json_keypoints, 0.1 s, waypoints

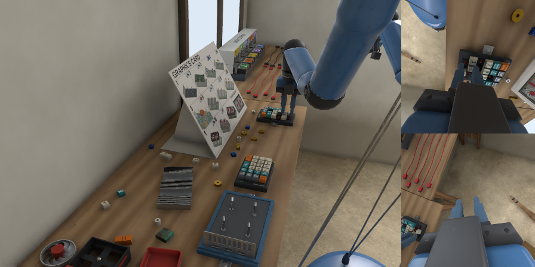R 411 -398 191, 50 -27 -82, -48 -88 0, 28. L 463 -86 50, -1 -1 -100, 85 53 -2, 21. Base. Camera -238 895 564, 69 -56 -47, -63 -78 0
{"right": {"points": [351.7, -365.5, 290.3, 422.7, -377.1, 191.3, 400.0, -418.9, 191.3]}, "left": {"points": [464.8, -85.1, 170.2, 480.7, -75.6, 49.8, 445.7, -97.3, 50.6]}, "base": [0.0, 0.0, 0.000]}

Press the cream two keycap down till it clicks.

{"right": {"points": [351.4, -365.9, 289.9, 422.9, -376.7, 191.2, 400.2, -418.4, 190.8]}, "left": {"points": [458.8, -89.6, 154.7, 476.2, -78.9, 34.6, 441.0, -100.3, 34.7]}}
